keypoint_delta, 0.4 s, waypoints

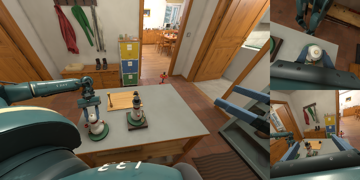R 281 176 198, -50 7 86, 86 2 50, 110. L -240 444 304, 15 82 -56, -97 0 -26, 45. Base. Camera 595, 0 62 79, 100 0 0

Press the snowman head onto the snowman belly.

R500500500 L500493500510501504490501499 B500500500
